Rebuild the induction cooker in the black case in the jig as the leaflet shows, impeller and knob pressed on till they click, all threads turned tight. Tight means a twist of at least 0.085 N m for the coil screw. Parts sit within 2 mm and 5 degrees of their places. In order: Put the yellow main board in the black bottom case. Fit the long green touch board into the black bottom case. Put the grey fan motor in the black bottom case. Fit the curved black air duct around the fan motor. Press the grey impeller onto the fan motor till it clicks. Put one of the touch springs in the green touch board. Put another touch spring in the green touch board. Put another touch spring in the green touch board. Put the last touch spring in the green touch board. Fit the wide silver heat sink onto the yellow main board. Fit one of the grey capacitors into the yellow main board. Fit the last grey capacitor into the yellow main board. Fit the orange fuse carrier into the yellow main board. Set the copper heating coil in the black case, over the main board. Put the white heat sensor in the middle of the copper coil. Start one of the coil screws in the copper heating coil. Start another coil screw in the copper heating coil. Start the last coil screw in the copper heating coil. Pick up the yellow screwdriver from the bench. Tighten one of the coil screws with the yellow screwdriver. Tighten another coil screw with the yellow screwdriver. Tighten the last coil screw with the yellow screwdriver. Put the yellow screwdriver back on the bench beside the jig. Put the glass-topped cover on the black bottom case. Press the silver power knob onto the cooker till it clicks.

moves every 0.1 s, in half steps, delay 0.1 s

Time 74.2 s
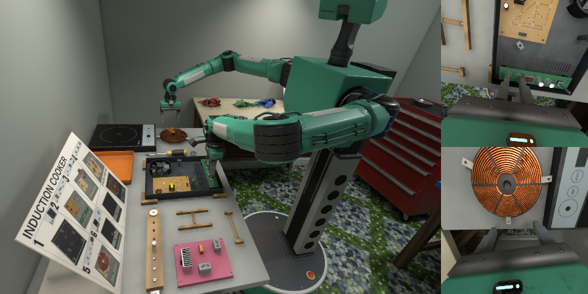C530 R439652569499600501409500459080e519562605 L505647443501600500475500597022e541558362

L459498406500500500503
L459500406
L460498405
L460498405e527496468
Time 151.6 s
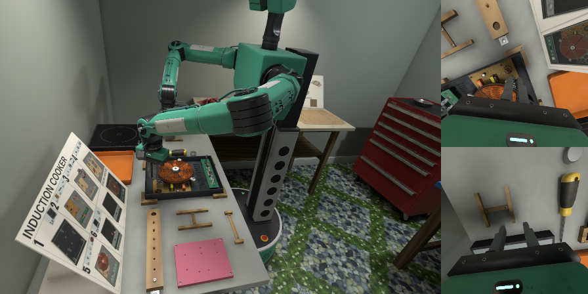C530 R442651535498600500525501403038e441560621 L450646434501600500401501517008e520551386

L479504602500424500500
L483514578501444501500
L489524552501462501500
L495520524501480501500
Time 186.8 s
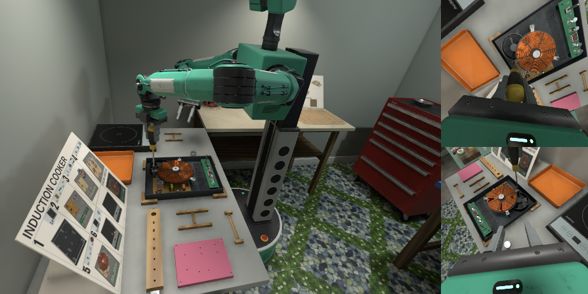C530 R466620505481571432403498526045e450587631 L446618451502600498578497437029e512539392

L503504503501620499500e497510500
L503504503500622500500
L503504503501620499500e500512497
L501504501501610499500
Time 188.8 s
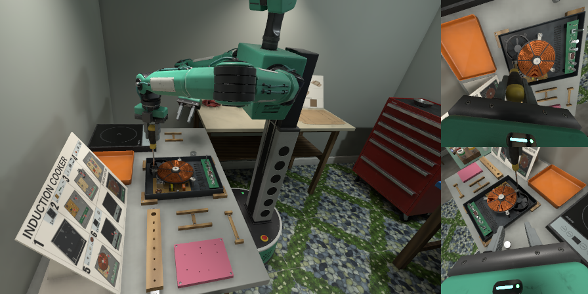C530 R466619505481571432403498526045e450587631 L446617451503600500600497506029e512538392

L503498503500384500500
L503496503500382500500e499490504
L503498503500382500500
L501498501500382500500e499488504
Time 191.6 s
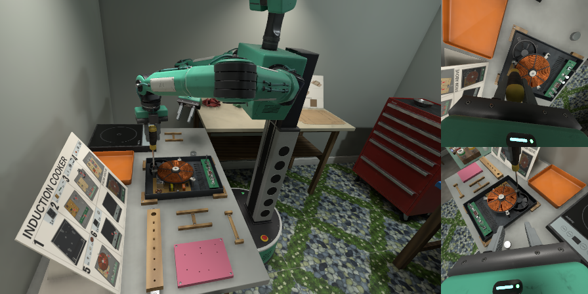C530 R466619505481571432403498526045e450587631 L446618451503600500597497522029e512537393

L501504501501620501500
L503504503501620501500e497512500
L501504501503620500500
L501504501501620499500e497512500
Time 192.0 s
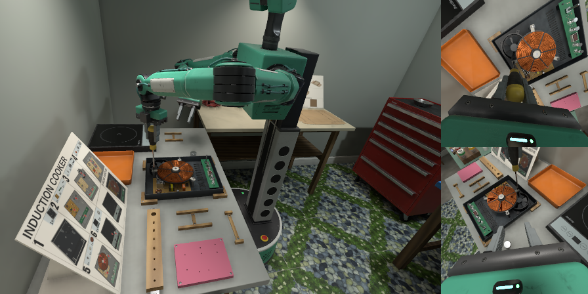C530 R466620505481571432403498526045e450587631 L446618451502600499578497438029e512539392

L503504503500620500500
L503504503500620500500e499510499
L501504501501620499500
L501504501501610499500e499512499
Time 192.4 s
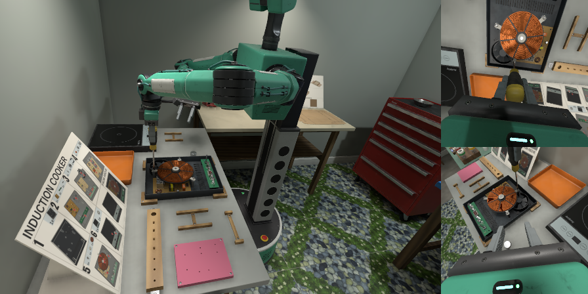C530 R466619505481571432403498526045e450587631 L445618452501600498499498400029e512541392

L504504501501568501500
L504504501501526501500
hold
hold
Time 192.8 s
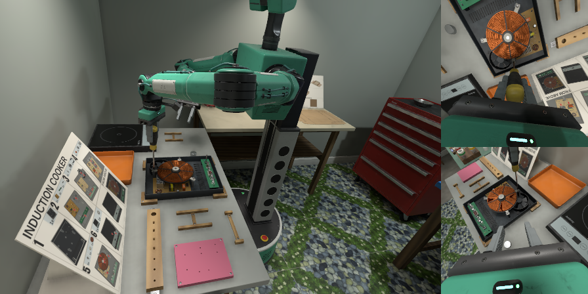C530 R466620505481571432403498526045e450587631 L446618452500600498469498405029e513541391

L501496501
L501492501500492500500
L503490500500452500500e494494506
L503494500500406500500e494490506
L503496500500386500500
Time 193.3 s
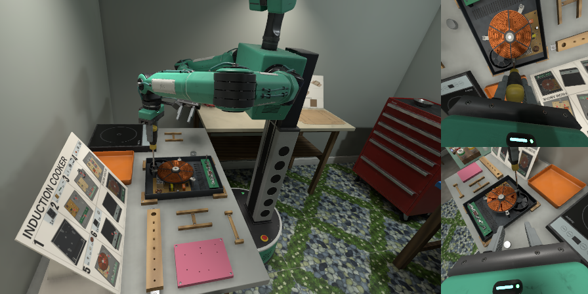C530 R466620505481571432403498526045e450587631 L446617451500600498494498400029e512540392

L501498501500382500500e494492506
L503498500500382500500
L503496500500382500500e494494506
L504498501500382500500
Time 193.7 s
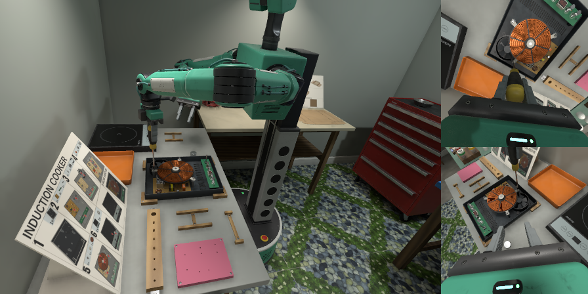C530 R466620505481571432403498526045e450587631 L446617451502600499575498433029e512538392

L503498503500382500500e494494506
L504498501500384500500
L503496500500382500500e499490504
L503498500500382500500
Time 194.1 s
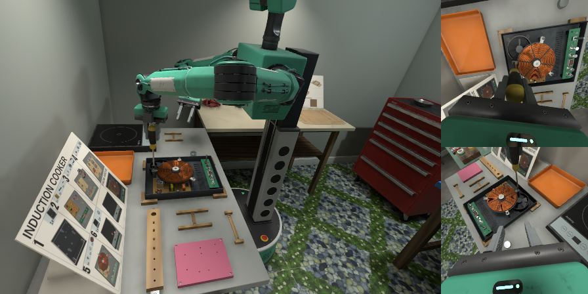C530 R466620505481571432403498526045e450587631 L446617451502600501599498516029e513537392

L503498503500382500500e497488506
L503498503500382500500
L501496501500382500500e497488506
L501498501501384499500
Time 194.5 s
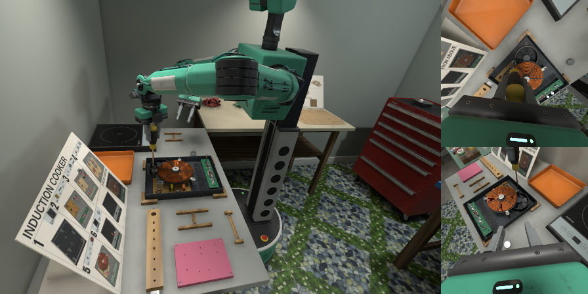C530 R466620505481571432403498526045e450587631 L446617451501600502548498588029e513534393

L501496504500384500500e497488506
L501498501500382500500
L501498501500382500500e496486507
L501498501500382500500
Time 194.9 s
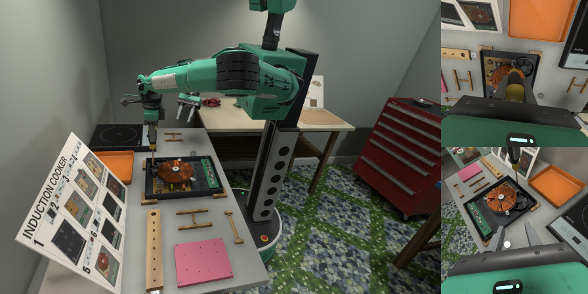C530 R466620505481571432403498526045e450587631 L446618452500600502462498593029e513531394

L501496501500380500500e494480511
L501498501500382500500
L501498501499390501500
L501504501499434501500e491492508
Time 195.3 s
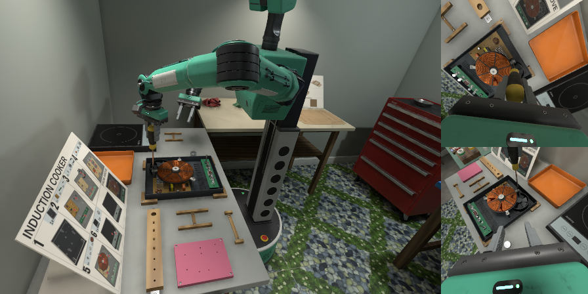C530 R466620505481571432403498526045e450587631 L446617452499600501404499528029e513527395

L501508501500484500500
L501506501500546500500
L503504500500594503500e500520494
L501504499501616501500
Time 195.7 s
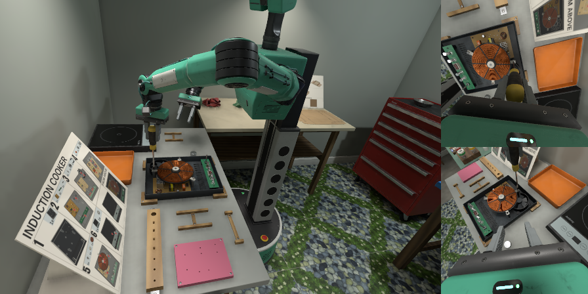C530 R466620505481571432403498526045e450587631 L446618452499600501406499533029e512528395

L501504499501620501500e499524493
L501504501501618501500
L501504501500620503500e497518497
L501504501501620501500
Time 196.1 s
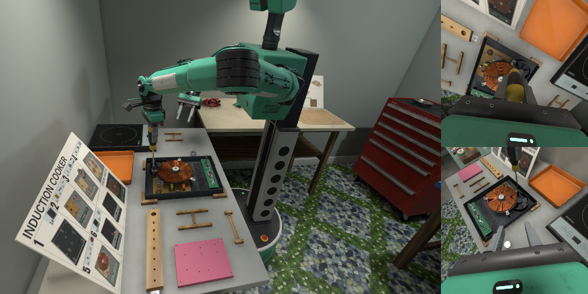C530 R466620505481571432403498526045e450587631 L446618452501600502467498594029e513532394

L500504500501618501500e497518497
L501504501501618501500
L501504501501622501500e496516499
L501504501501622501500
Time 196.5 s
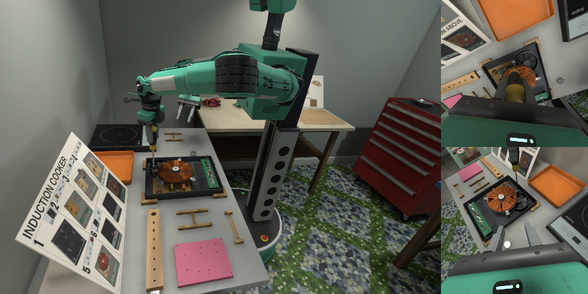C530 R466620505481571432403498526045e450587631 L446618451502600501553498585029e512535393

L501504501501620501500e496516499
L501504501503618500500
L501504501503618500500e493516501
L501504501501620501500
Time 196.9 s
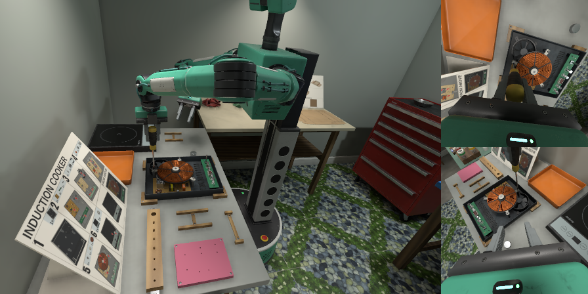C530 R466620505481571432403498526045e450587631 L446618451503600500599497512029e512537393

L503504503501620501500e497512500
L501504501501618499500
L500504503501620499500e499508499
L503504503501620499500
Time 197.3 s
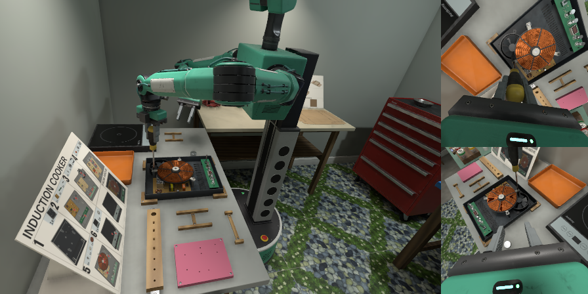C530 R466620505481571432403498526045e450587631 L446619451502600498571497429029e512539393

L503504503501620501500
L504504501501620501500e500514497
L501504501501612499500
L501504501501572499500
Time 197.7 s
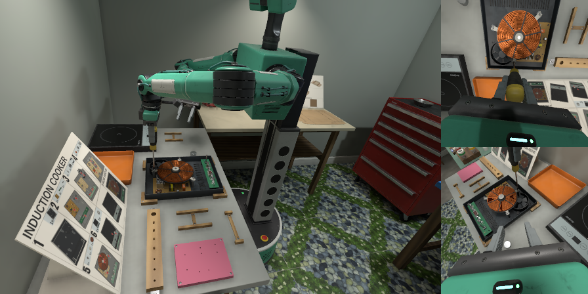C530 R466619505481571432403498526045e450587631 L446619452500600498489498401029e512541392

hold
hold
hold
L503496500
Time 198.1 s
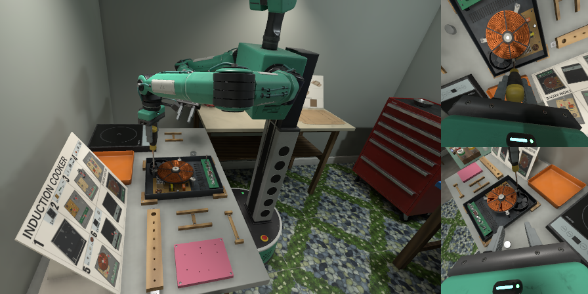C530 R466620505481571432403498526045e450587631 L446619452500600498469498405029e512541392

L503492500500494500500
L503490500500452500500e499488504
L504494501500406500500e497486506
L503496503500386500500
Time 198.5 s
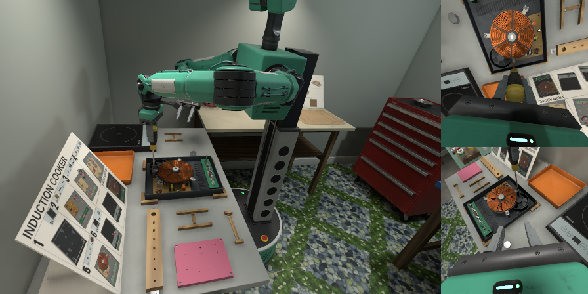C530 R466620505481571432403498526045e450587631 L446618451501600499506499400029e512539392

L501498501500384500500e494492506
L503498500500382500500
L503496500499382499500
L503498500499382499500e497492503
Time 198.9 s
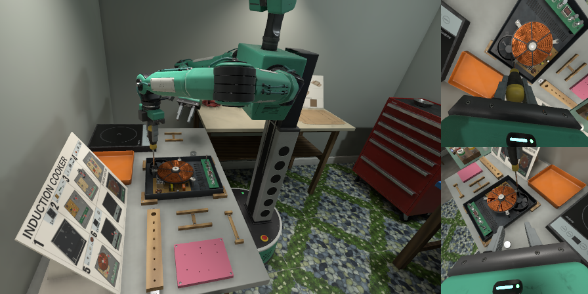C530 R466620505481571432403498526045e450587631 L446618451503600499582497443029e512538392

L503498500499384501500
L503496503499384501500e496494504
L503498503500382500500e497494503
L501498501500380500500e500488503
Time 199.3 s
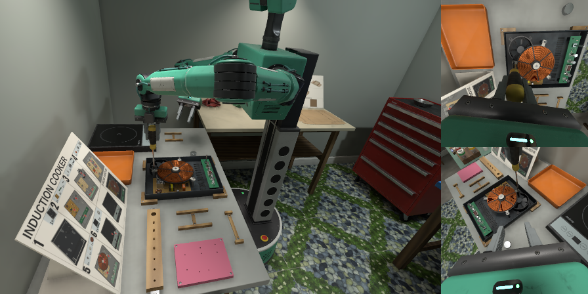C530 R466620505481571432403498526045e450587631 L446618451503600501596497527029e512536393

L503498500500380500500
L503496503500384500500e500490503
L503498503500382500500
L503498503500382500500e499488504
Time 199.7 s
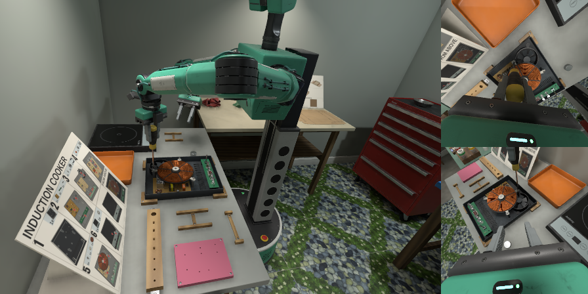C530 R466620505481571432403498526045e450587631 L446618452502600502538498592029e513534393

L501498501500382500500
L501496501500382500500e498482507
L501498501501384501500
L501496501500382500500e496486507
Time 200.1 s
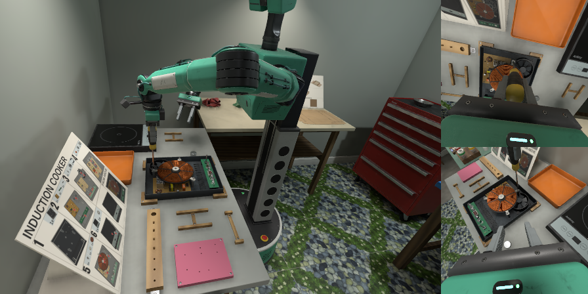C530 R466620505481571432403498526045e450587631 L446618452500600502452498587029e513530394

L501498501500382500500
L501498501500384500500e493482513
L501498501500392500500e494492508
L501502501499432501500e494512500
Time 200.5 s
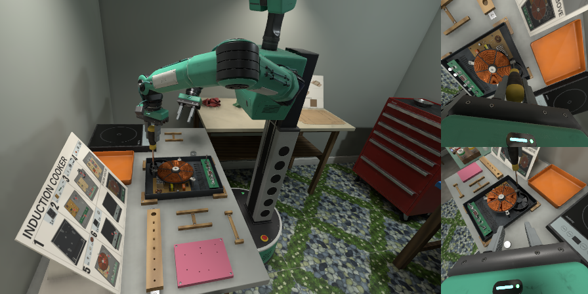C530 R466620505481571432403498526045e450587631 L446618452499600501402499519029e513527396

L501510501499484501500
L503508500500540500500
L501504499501584501500
L501504499501602501500
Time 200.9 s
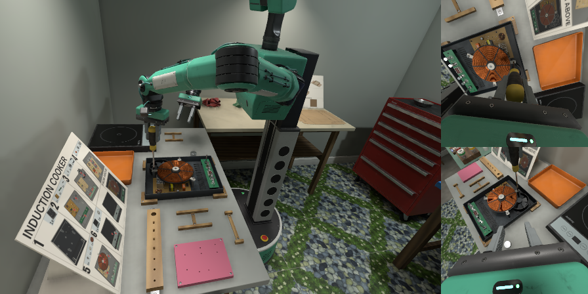C530 R466620505481571432403498526045e450587631 L446619452499600501408499540029e513531394

L501504501501606501500e499518496
L501504501501606501500
L501504501501600501500
L501504501501562501500
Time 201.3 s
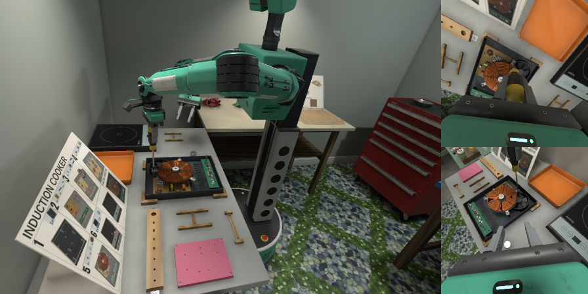C530 R466620505481571432403498526045e450587631 L446619452501600502462498593029e513534393

hold
hold
hold
L501504501501550501500e496504501
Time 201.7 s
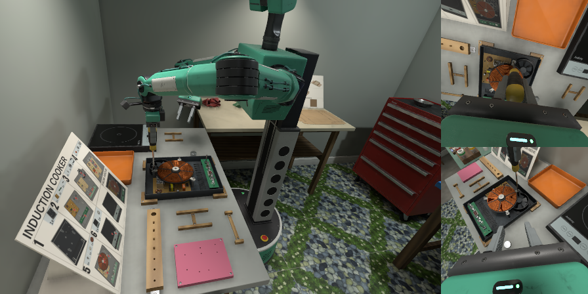C530 R466620505481571432403498526045e450587631 L446619452501600502471498596029e513535393

L501504501501600501500
L501504501501618501500e494516500
L501502501501610501500
L501502501501570501500
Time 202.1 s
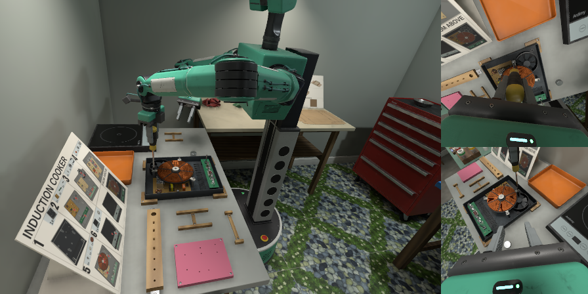C530 R466620505481571432403498526045e450587631 L446619451502600501547498588029e513537392

hold
hold
L501502501501502501500
hold
hold
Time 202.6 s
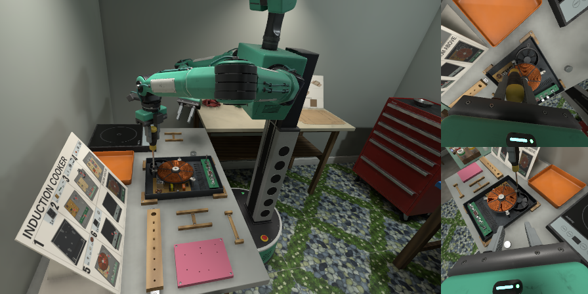C530 R466620505481571432403498526045e450587631 L446619451502600501556498583029e513537392

L500502503501550501500e494506503
L500502503501600501500
L501502501501618501500e496510501
L501502501503612500500
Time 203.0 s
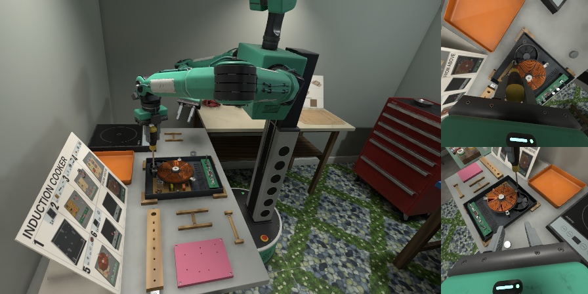C530 R466620505481571432403498526045e450587631 L446619451503600501587497549029e512538392

L503502503503572500500
hold
hold
L503502503501508499500
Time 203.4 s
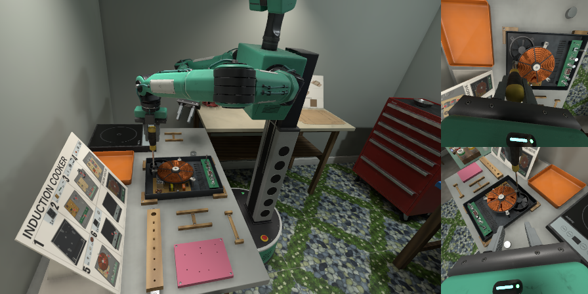C530 R466620505481571432403498526045e450587631 L446619451502600500599498511029e512539392

hold
hold
L504502504500498500500
L504500504501490501500
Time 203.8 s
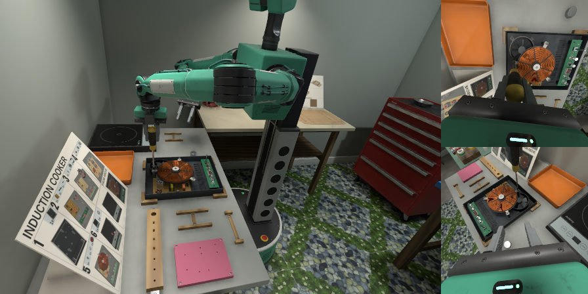C530 R466620505481571432403498526045e450587631 L446619451503600500599497511029e512539392

L503500503503486500500
L503496503503486500500e497496503
L503482503501490499500
L506466503501492499500
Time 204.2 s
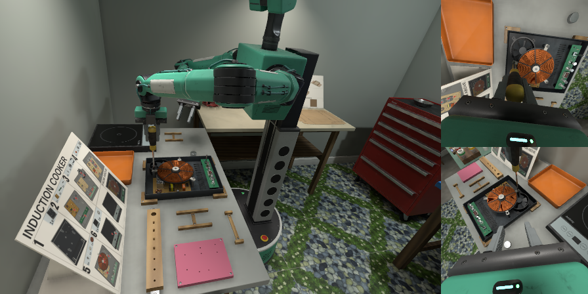C530 R466620505481571432403498526045e450587631 L446618451502600500598498521029e512538392

L513458499500476500500
L523462497499456501500
L531478495499440501500e521484490
L534492495500430500500e521486490
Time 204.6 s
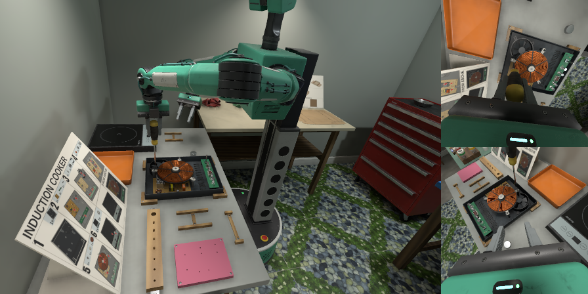C530 R466620505481571432403498526045e450587631 L449611451502600501590498543029e517534390

L537498495500426500500e523492489
L537498495499426501500e523494489
L537498495497426500500e523494489
L537496495500426500500e523498489
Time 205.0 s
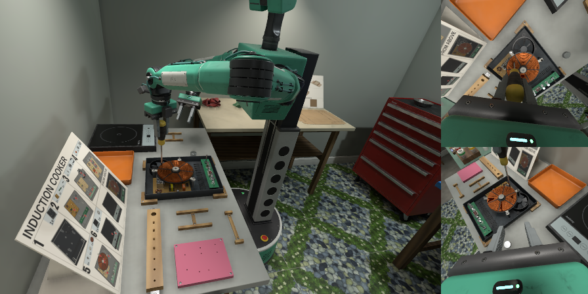C530 R466620505481571432403498526045e450587631 L457611449501600501553499585029e523532387

L537496495500428500500e524500488
L537498495500426500500e524494490
L537498495500424500500
L537498498500426500500
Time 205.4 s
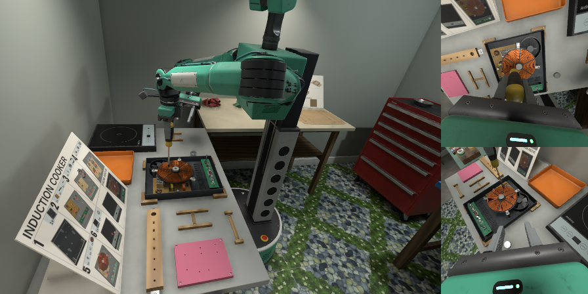C530 R466620505481571432403498526045e450587631 L465611448501600501499499600029e529531384

L537498495499426501500
L537498495499426501500e524498490
L537498495500426500500e526494492
L535498496500426500500
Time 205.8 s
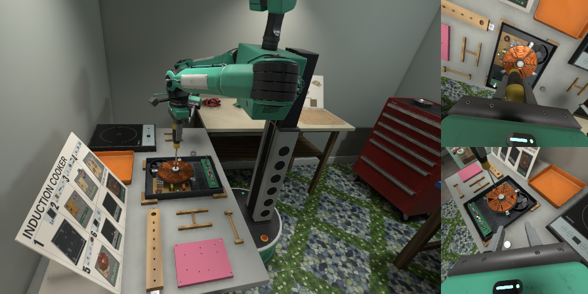C530 R466619505481571432403498526045e450587631 L472610447500600500445500584029e536531382

L537498495500426500500
L537496495501426501500
L538496496501424501500e528504492
L537498495500426500500e528498492
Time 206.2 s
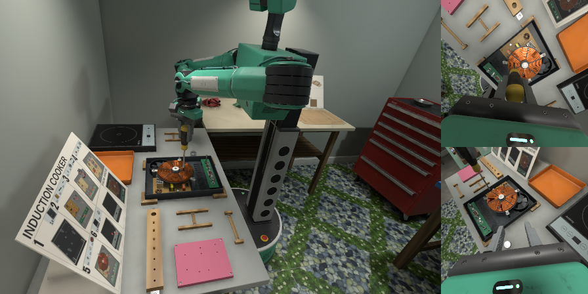C530 R466620505481571432403498526045e450587631 L480610445499600500409499541029e543532379

L535498496500426500500
L534500498500430503500
L528510498499442501500
L520518497500460500500
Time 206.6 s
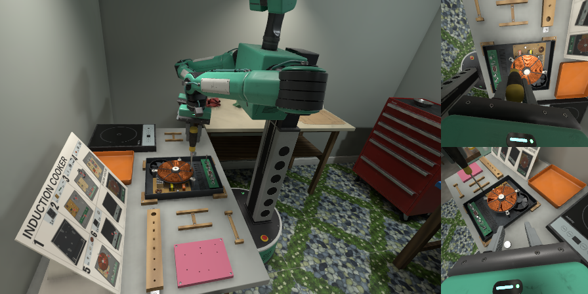C530 R466620505481571432403498526045e450587631 L487611444498600500401498488029e549534377

L511512500500480500500
L504504501
hold
hold
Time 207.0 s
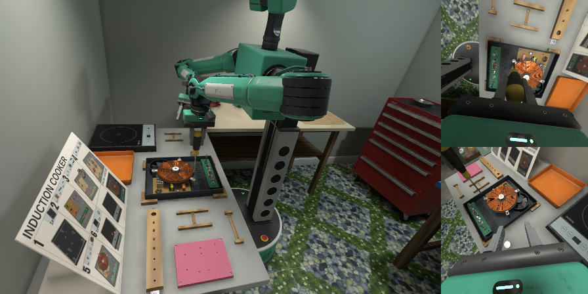C530 R466620505481571432403498526045e450587631 L489614443499600499403499475029e550536377

L501506501501500499500
L501516501
L501518501
L501516501500508500500
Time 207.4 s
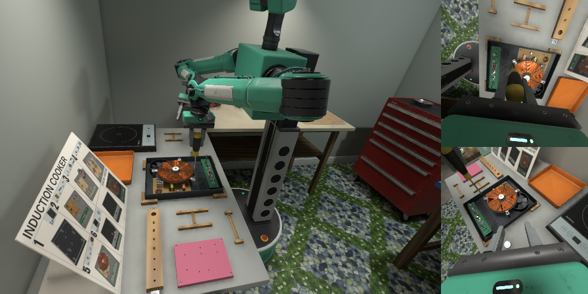C530 R466620505481571432403498526045e450587631 L489616443499600500403499475029e549537377

L501508501500550500500
L504504501501594501500
L503504500501614501500
L501504501500620500500e499502499
